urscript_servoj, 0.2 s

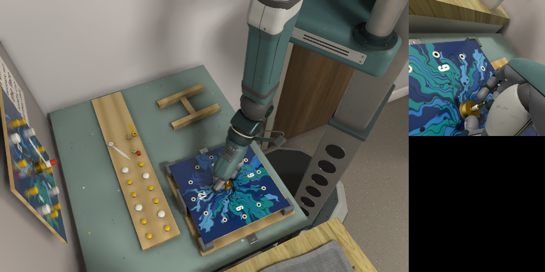R joints -84 65 114 -37 0, 91 477 47, 0 0 -100, 10 100 0, 16, tips 17 25 107, 17 68 108, 7 43 74. Torso joints 868. Base. Camera -119 861 840, 35 -48 -80, -81 -59 -1
servoj([-1.4743, 1.1401, 1.9939, -0.6391, 0.0025])
rq_move(213)
set_thumb([0.017, 0.025, 0.107])
set_index([0.017, 0.068, 0.108])
set_middle([0.007, 0.043, 0.074])
set_torso([0.868])
set_base([0.000, 0.000, 0.0000])

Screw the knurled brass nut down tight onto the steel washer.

servoj([-1.4769, 1.1548, 1.9817, -0.6447, -0.0773])
rq_move(214)
set_middle([0.007, 0.042, 0.073])
set_base([0.000, 0.000, -0.0004])
